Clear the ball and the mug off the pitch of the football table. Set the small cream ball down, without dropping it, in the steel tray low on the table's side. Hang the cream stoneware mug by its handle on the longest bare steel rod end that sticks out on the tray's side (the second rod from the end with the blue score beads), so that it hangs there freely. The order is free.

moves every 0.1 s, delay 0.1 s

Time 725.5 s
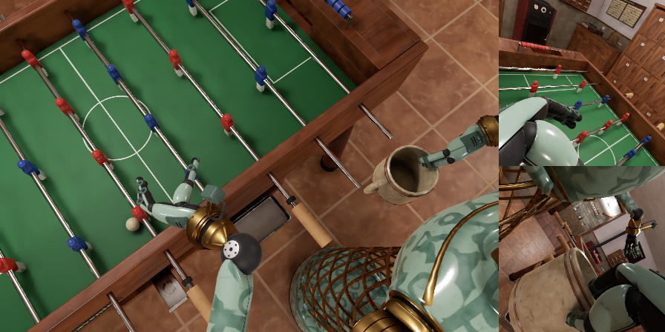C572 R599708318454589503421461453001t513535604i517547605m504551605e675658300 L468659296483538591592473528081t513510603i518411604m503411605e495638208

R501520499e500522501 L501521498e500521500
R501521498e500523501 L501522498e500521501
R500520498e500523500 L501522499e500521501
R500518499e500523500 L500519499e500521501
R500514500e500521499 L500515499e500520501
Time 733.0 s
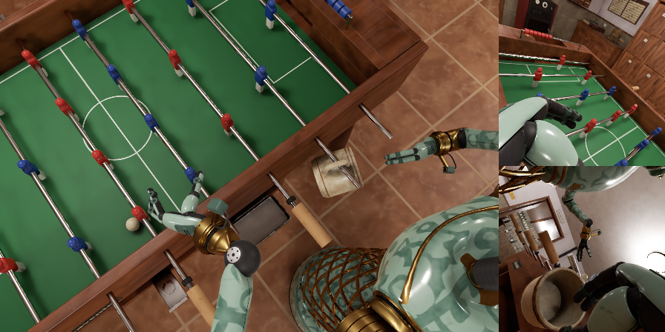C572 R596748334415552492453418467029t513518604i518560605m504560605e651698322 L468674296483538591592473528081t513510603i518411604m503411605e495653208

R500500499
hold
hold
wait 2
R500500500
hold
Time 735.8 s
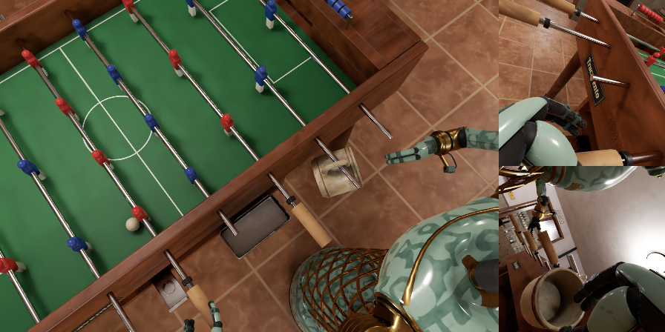C572 R596748334415552492453418467029t513518604i518560605m504560605e650698322 L477723238462537585569450553059t513496605i518425606m503425605e543678174

L506515506e497508503
L503508503
hold
hold
hold
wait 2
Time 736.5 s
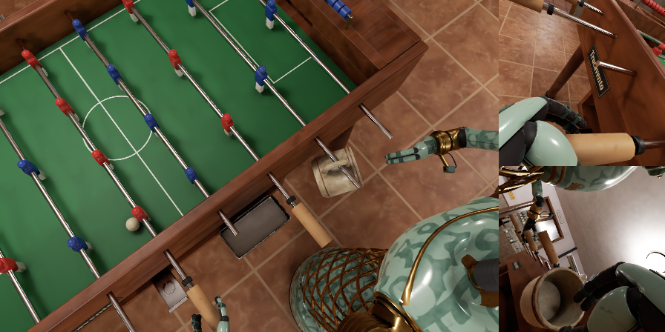C572 R596748334415552492453418467029t513518604i518560605m504560605e650698322 L479729240463538585569450553059t513496605i518425606m503425605e543682176

L499501499
hold
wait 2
Lt500497500i500503500m500505500
hold
Lm500505500
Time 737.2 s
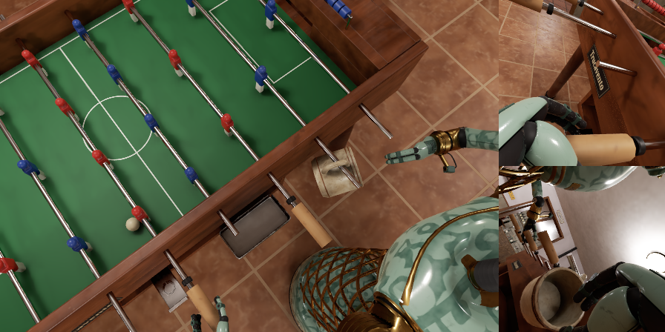C572 R596748334415552492453418467029t513518604i518560605m504560605e650698322 L479729240463538585569450553055t513495605i518427606m504428605e543682176

Lt500497500i500503500m500505500
Lt500497500i500503500m500505500
Li500503500m500505500
Lt500497500i500504500m500505500
Lt500497500i500504500m500505500
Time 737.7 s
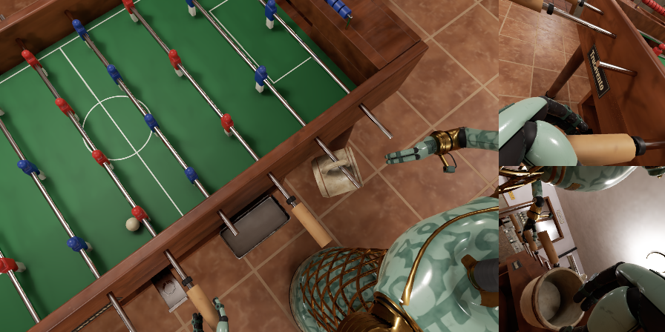C572 R596748334415552492453418467029t513518604i518560605m504560605e650698322 L479729240463538585569450553047t513492605i518430606m504434605e543682176

Lt500496500i500504500m500505500
Lt500496500i500505500m500505500
Lt500496500i500505500m500505500
Lt500495500i500506500m500505500
Lt500495500i500506500m500505500
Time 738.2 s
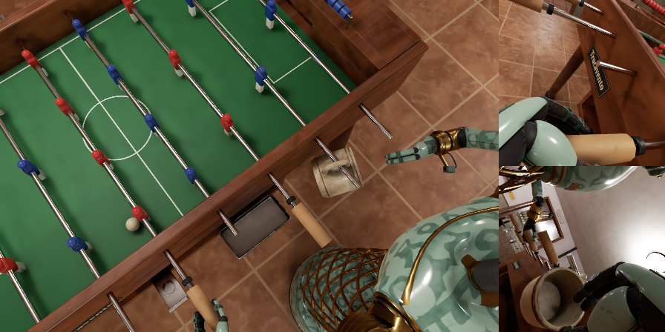C572 R596748334415552492453418467029t513518604i518560605m504560605e650698322 L479729240463538585569450553033t513486605i518438606m504442606e543682176

Lt500495500i500507500m500501500
Lt500494500i500507500
Lt500498499i500503499m500502499
Lt500488497i500508497m500506498
Lt501478494i499514495m500509497
Lt502472491i499519494m500511496
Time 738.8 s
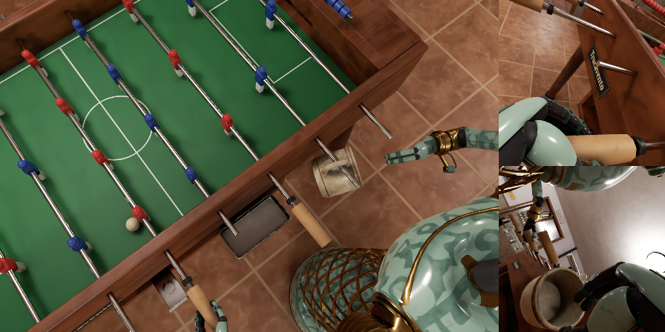C572 R595748334415552492453418467029t513518604i518560605m504560605e650698322 L479729240463538585569450553027t513482605i518443605m503444605e543682176

L501500499i499518494
L505500494498500502500t503473491
L512500485495499505500m501510496e514491497
L513500484492499509500e511488496
L508500491490500513500e505497499
L503500498489501515500e500506502
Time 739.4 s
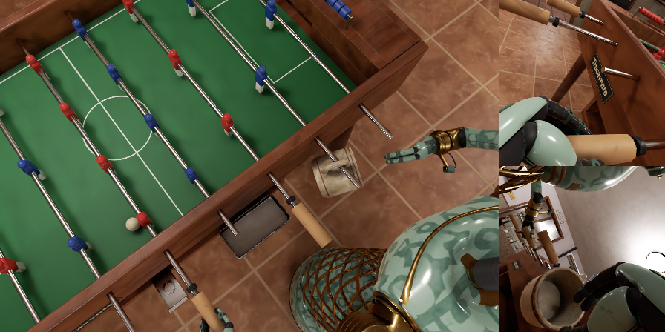C572 R596748334415552492453418467029t513518604i518560605m504560605e651698322 L482729236459541582572460556025t513481605i517443605m503445605e547679175

L501500500489500515500e497508502
L501500500489500515500e493507502
L501500501488500515500e490508503
L501501501488500514500e488508503
L501501500488500514500e486508504
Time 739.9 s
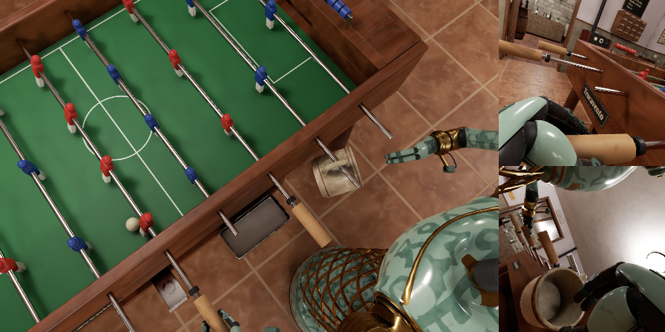C572 R596748334415552492453418467029t513518604i518560605m504560605e650698322 L483729235445544571579498561025t514481604i517443605m503445605e544684176

L501501500488500515500e485508504
L501501500489500515500e484509506
L501501500489500515500e484509507
L501501500488500515500t500473491i500519494e484510508
L499501502489500513500
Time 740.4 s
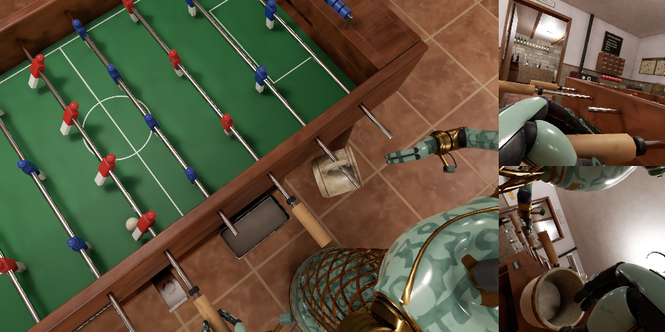C572 R596748334415552492453418467029t513518604i518560605m504560605e650698322 L483729235434542563575530558025t514481604i517443605m503445605e537688179

L497501504492500510500e493511507
L492501510495500506500e487510509
L485501518497500503500e485512512
L485501518
L492501509
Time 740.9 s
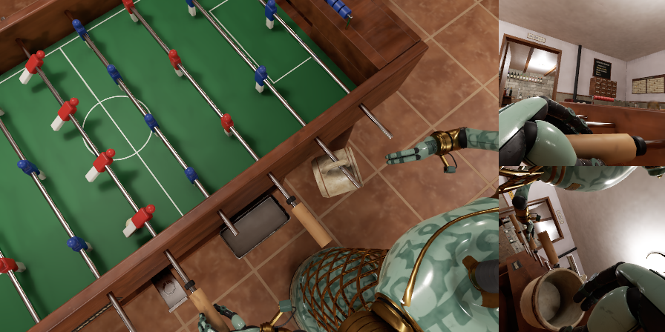C572 R596748334415552492453418467029t513518604i518560605m504560605e651698322 L479729239427538557568550553025t513481604i519443606m503445605e530694184

hold
L500500499
hold
hold
L500501499505500494500
L499501498510500488500
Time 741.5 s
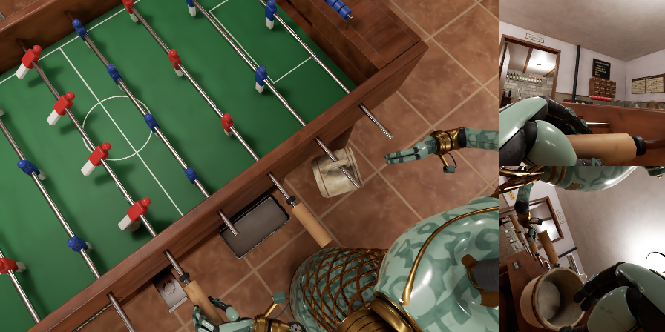C572 R596748334415552492453418467029t513518604i518560605m504560605e651698322 L477729242429539558570546555025t513481604i519443606m504445605e529694185

L499500498511500486500
L499500498510500487500
L499500498509500488500
L499500498509500488500
L499500498510500487500
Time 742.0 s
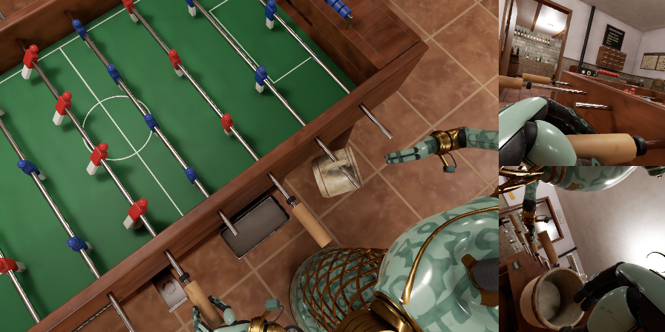C572 R596748334415552492453418467029t513518604i518560605m504560605e651698322 L477729242438544566578519560025t513481605i519443606m504445605e526688182

L499501498510500487500
L499501498510500488500
L500500498510500488500t503473490
L499501498512500484500e502483494
L499501498515500480500
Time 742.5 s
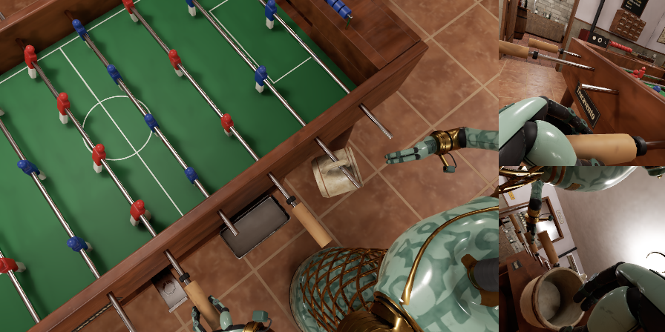C572 R595748334415552492453418467029t513518604i518560605m504560605e650698322 L477729242451544576578482560025t513481604i519443606m504445605e524678179

L499501498517500479500
L499501498517500479500
L499501498517500479500
L499501498517500479500
L500501498516500479500
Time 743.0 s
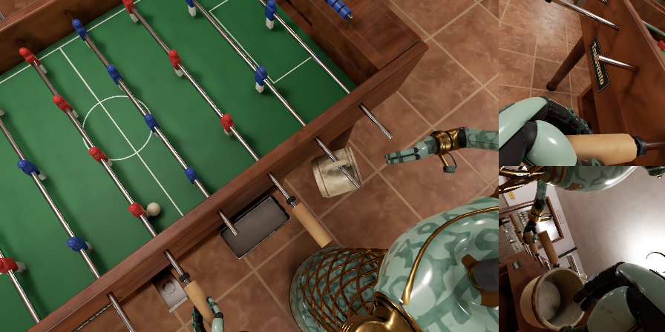C572 R596748334415552492453418467029t513518604i518560605m504560605e650698322 L477729242466535587563439549025t513482604i519444606m504445605e526669177

L500501498516500480500
L500500498513500485500
L500499499507500491500
L500499499498500503500
L501499499490501514500
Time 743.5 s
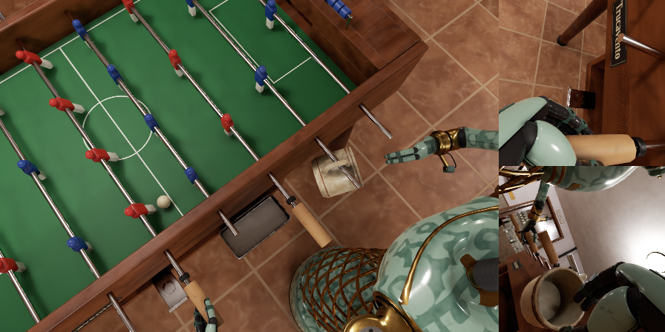C572 R595748334415552492453418467029t513518604i518560605m504560605e651698322 L477729242474524593543416534025t512481604i519444606m503445605e524663177

L503499497485501519500
L504499496484500521500
L505498495485500520500
L505498495487500517500
L503499497493501510500t504473491i497519493
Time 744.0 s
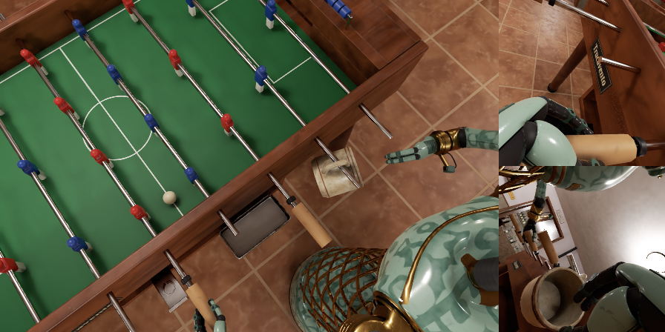C572 R595748334415552492453418467029t513518604i518560605m504560605e651698322 L478729240462539584568451554025t513481604i519444606m503445605e529671176

hold
hold
L501500499500500500500
hold
Lt502479494i501514496m501507498
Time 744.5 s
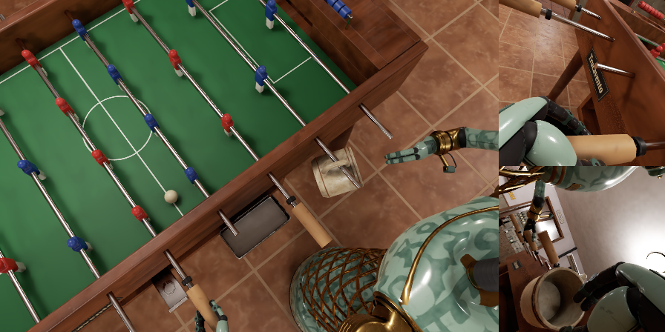C572 R595748334415552492453418467029t513518604i518560605m504560605e650698322 L478729240461539584570454554025t514482604i517443606m503445606e529671176

Lt501493499i500505499m500502499
Lt500501500i500499500m500499500
Lt500502500i499498500m500498500
Lt500503500i499497500m500497500
Lt500504500i499496500m500496500
L501500499t500510499i500489499m500487499
Lt499508500i501489500
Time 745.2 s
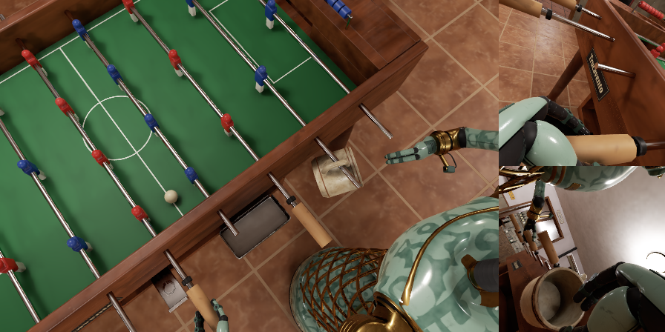C572 R595748334415552492453418467029t513518604i518560605m504560605e650698322 L479729240461539583570454554034t514486605i516439606m503441606e529671176

Lt499505500i502492500
Lm500496500
L500498499
L496489496
L491480494
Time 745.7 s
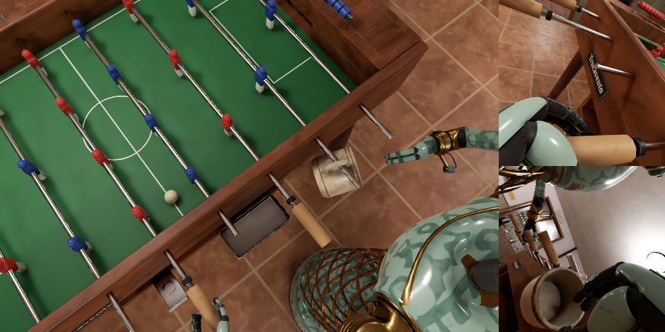C572 R595748334415552492453418467029t513518604i518560605m504560605e650698322 L478728240461539583570454554051t513493604i518429606m503429605e529671176

L486474499496504501500
L482473508492508502500
L482479517490510503500
L484485522489512504500
L485487523489512504500
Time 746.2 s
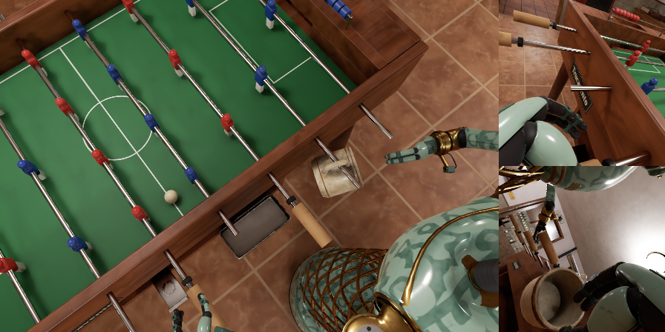C572 R595748334415552492453418467029t513518604i518560605m504560605e650698322 L469715245473551582579464549051t512493604i518429606m503429605e520657180

L486487523489512503500
L487487523489513503500
L487487524489514503500
L487488525490514503500
L487488527490513503500
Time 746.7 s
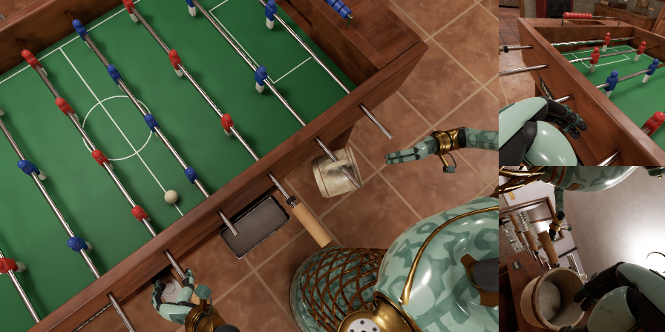C572 R595748334415552492453418467029t513518604i518560605m504560605e651698322 L462709258490567574591477533051t512493604i518429606m503429605e509655188

L487489529490513503500
L488490530490514503500
L487492533490514503500
L487495535490514503500
L488498537490515503500
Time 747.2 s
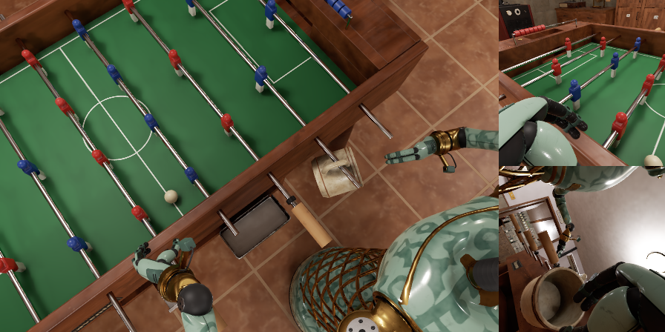C572 R595748334415552492453418467029t513518604i518560605m504560605e651698322 L455705274503579562598485514051t512493604i518429606m503429605e500662197

L490501537490514503500
L492504535490514504500
L494507532489514505500
L495508526489513505500
L497509522489513504500
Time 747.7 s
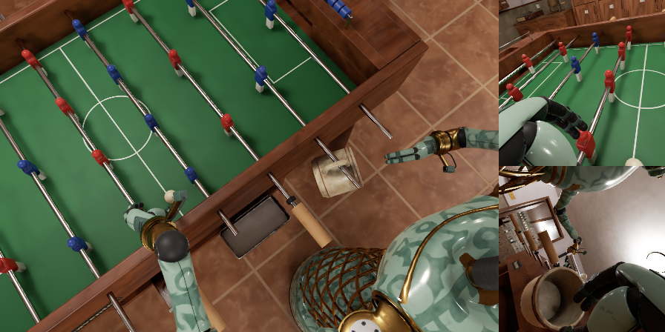C572 R595748334415552492453418467029t513518604i518560605m504560605e651698322 L450709294514591540599491487051t512493604i518429606m503429605e491673222

L498510519489513504500
L499509517489513505500
L500508515489513505500
L501508513489512504500
L501508512489512504500
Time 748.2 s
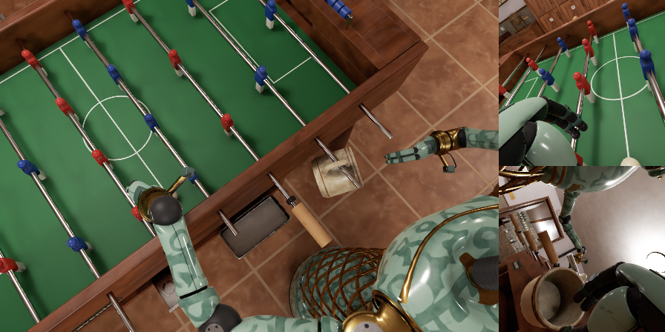C572 R595748334415552492453418467029t513518604i518560605m504560605e651698322 L450713303514597518594492466051t512493604i518429606m503429605e490674235

L501508512489513504500
L501509512489513504500
L501508510490512504500
L501504505494507502500
hold
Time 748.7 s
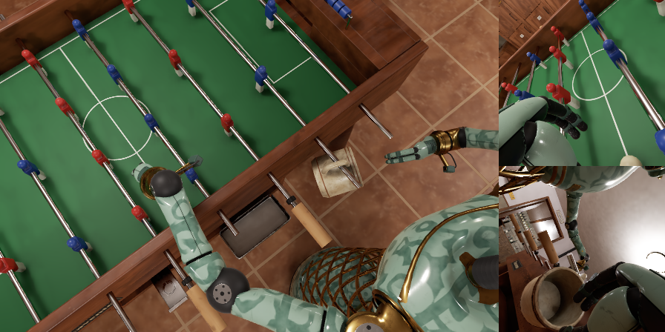C572 R596748334415552492453418468029t513518604i518560605m504560605e651698322 L450718309509599494584489447051t512493604i518429606m503429605e494672250

L502500498
hold
L501503498
L502516497
L504530496
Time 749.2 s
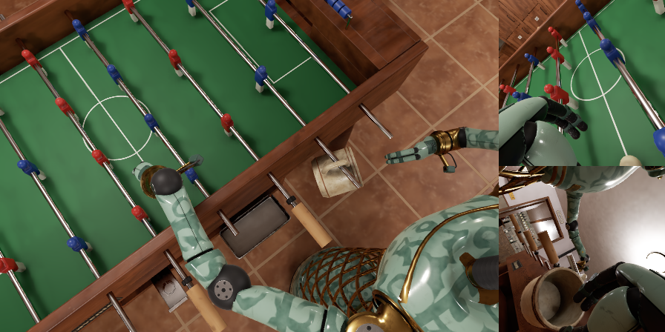C572 R596748334415552492453418467029t513518604i518560605m504560605e651698322 L450721309509599494584489447051t512493604i518429606m503429605e494674250

L505536496
L505535496
L504530496
L503525497
L503519497
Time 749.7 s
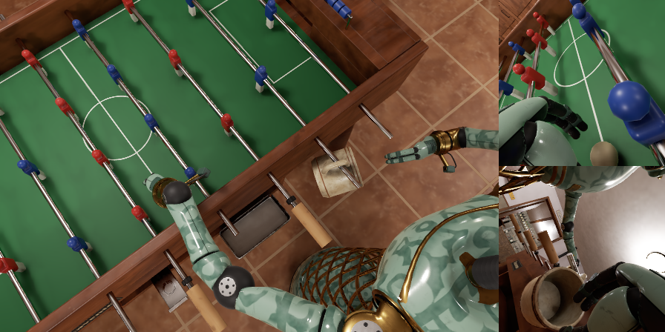C572 R596748334415552492453418467029t513518604i518560605m504560605e651698322 L452739308509599494584489447051t512493604i518429606m503429605e496681251

L503514497
L502508498
hold
hold
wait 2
L502499497
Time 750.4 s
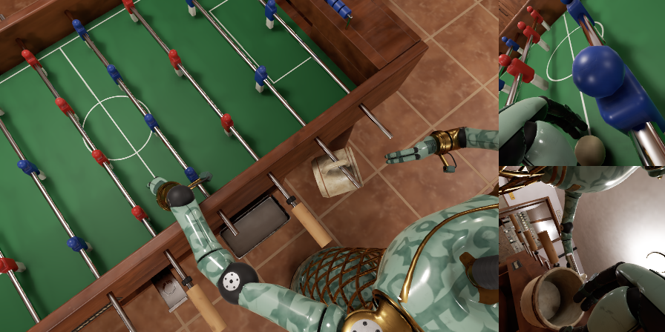C572 R596748334415552492453418467029t513518604i518560605m504560605e651698322 L452743308509599494584489447051t512493604i518429606m503429605e497683252

hold
L502499497
hold
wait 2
Lt500494500i500504500m500505500
hold
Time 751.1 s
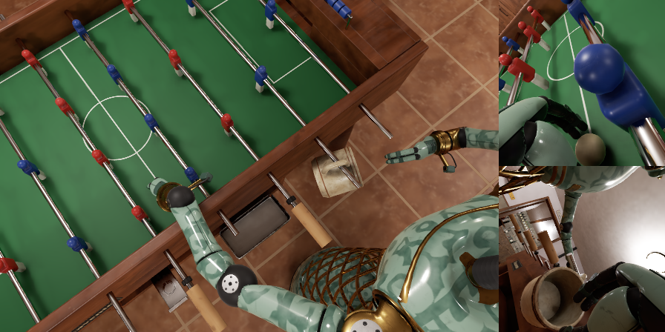C572 R596748334415552492453418467029t513518604i518560605m504560605e651698322 L452743307509599494584489447051t512493604i518429606m503429605e497683251

Li500504500m500505500
Lt500496500i500505500m500505500
Lt500496500i500505500m500505500
Lt500496500i500505500m500505500
Lt500496500i500506500m500505500
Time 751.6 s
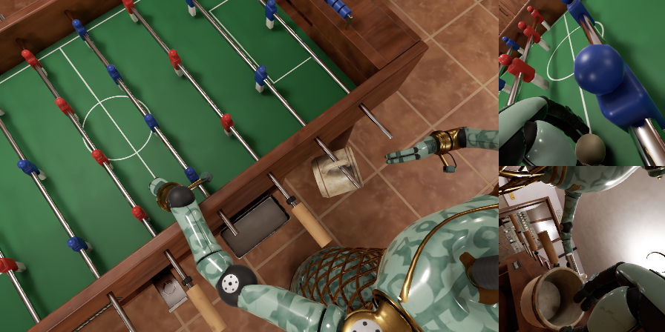C572 R596748334415552492453418467029t513518604i518560605m504560605e651698322 L452743307509599494584489447037t513486604i518436606m503437605e497683251

Lt500496500i500507500m500505500
Lt500496500i500506500m500505500
Lt500499500i500502500m501500500
Lt500495499i500504499m500500499
Lt501490498i500506498m500501499
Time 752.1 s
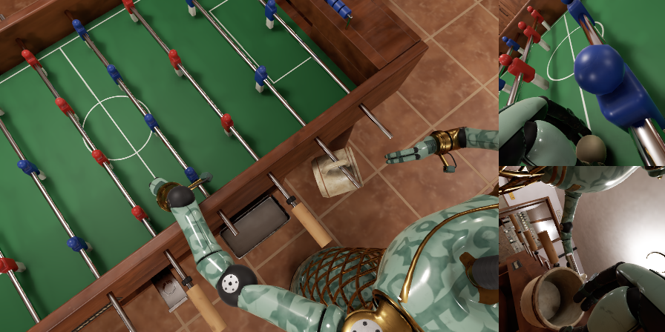C572 R596748334415552492453418467029t513518604i518560605m504560605e651698322 L452743307509599494584489447030t513484605i518441606m503442606e497683251

Lt501487498i500508498m500503499
Lt501488498
L501495498i499509498m500504499
L501488499
L500482499e499497499
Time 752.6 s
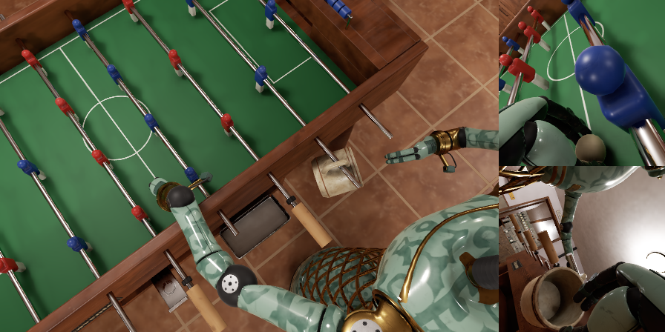C572 R596748334415552492453418467029t513518604i518560605m504560605e651698322 L452742307509599494584489447028t513482605i518441606m503442605e496682251

L499478499
L499474499
L499468500
L498465500
L498465500
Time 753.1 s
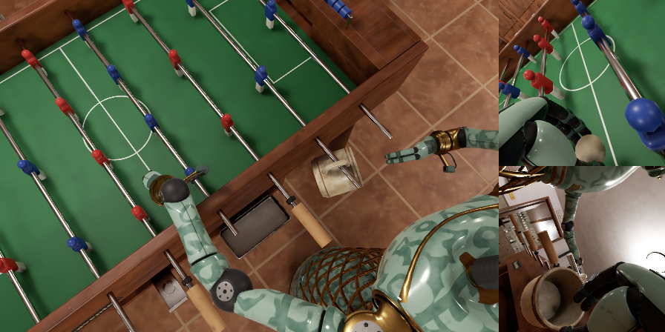C572 R596748334415552492453418467029t513518604i518560605m504560605e651698322 L451729308509599494584489447028t513483605i517441606m503442605e494678249

L498473500
L500487499
hold
hold
hold
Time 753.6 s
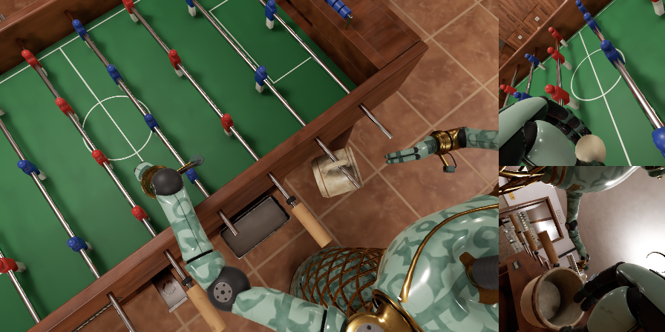C572 R596748334415552492453418467029t513518604i518560605m504560605e651698322 L450718309509599494584489447028t513483605i517441606m503442605e493673250

hold
hold
L501501499
hold
L501500498
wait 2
L510489482497497498500
L520479464494494496500
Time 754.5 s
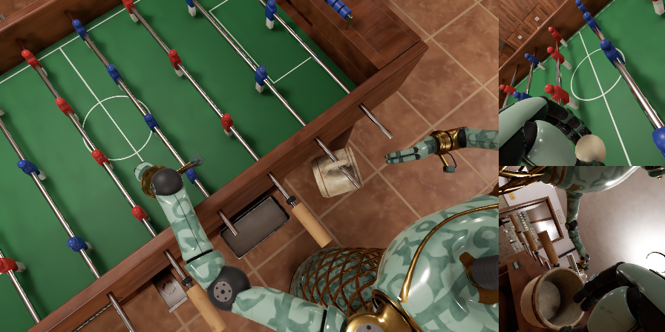C572 R596748334415552492453418467029t513518604i518560605m504560605e651698322 L450718309509599494584489447028t513483605i517441606m503442605e493673250

L524477456493493495500
L525479456493493495500
L526482458493492495500e498497473
L528488459492492496500
L530501461493493497500
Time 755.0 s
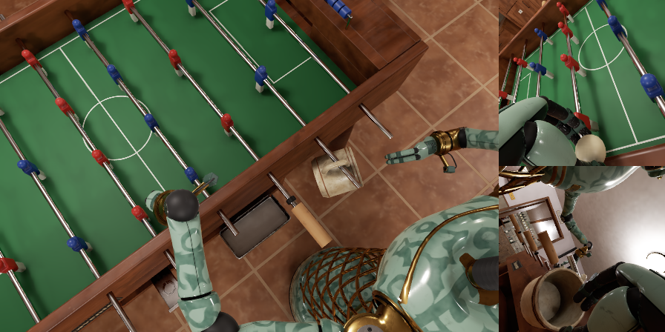C572 R596748334415552492453418467029t513518604i518560605m504560605e651698322 L462707287518597485589478460028t513483605i517442606m503442605e490669231

L532515464494493498500
L530528470496495498500
L526538477498497499500
L523545484500498499500
L520547490
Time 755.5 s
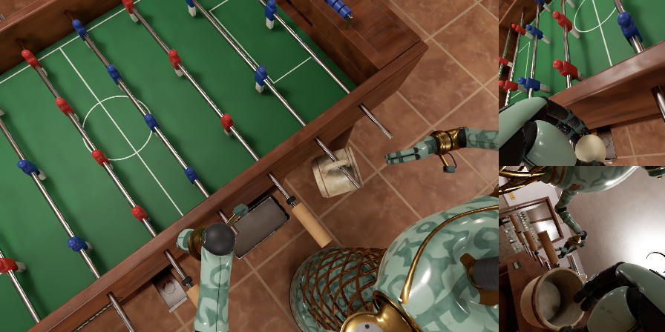C572 R596748334415552492453418467029t513518604i518560605m504560605e651698322 L479720269521595479592473472028t513483605i517442606m503442605e492671214

L518548494501500499500
L517549497502500499500
L517549500503499500500e503522506
L516549504503499500500e504526510
L515548509504499500500e505526516
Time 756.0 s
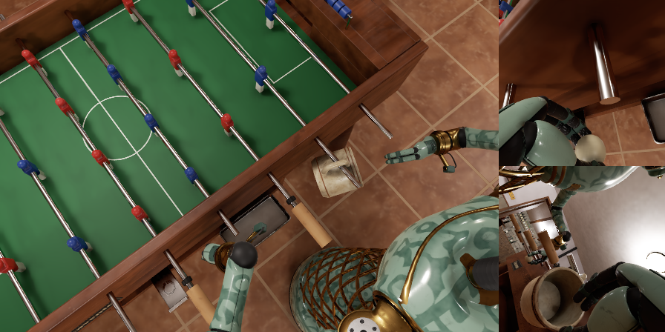C572 R595748334415552492453418467029t513518604i518560605m504560605e651698322 L488744268523596482592473472028t513483605i517442606m503442605e493679215

L513546515504498501500e507528521
L512543522504496501500e510530526
L512541527505495501500e514531530
L510539530505495502500
L508537531504495502500
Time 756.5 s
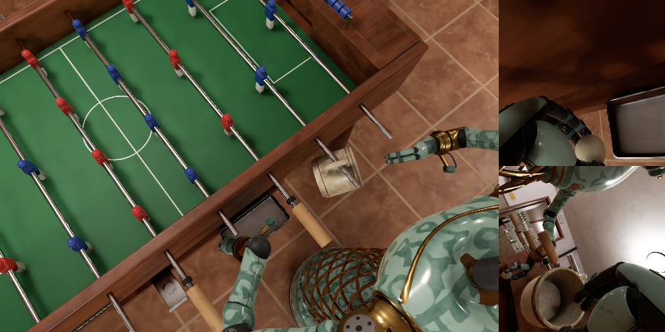C572 R596748334415552492453418467029t513518604i518560605m504560605e651698322 L496772280522597491594476476028t513483605i517442606m503442605e500698232

L505535523503496502500
L503534512
L501527504
L500519500
L500514499
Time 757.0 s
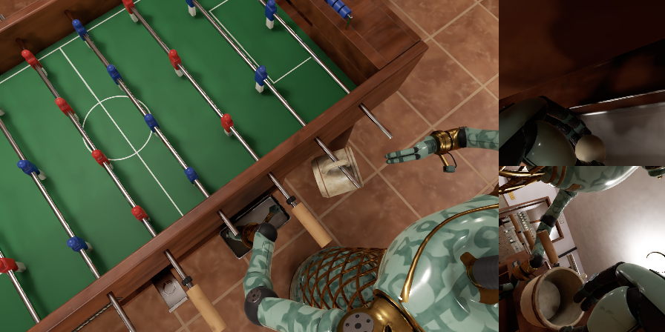C572 R596748334415552492453418467029t513518604i518560605m504560605e651698322 L498790289521598494595478480028t513483605i517442606m503442605e510706243

L500510499
hold
L500501499501500500500
hold
hold
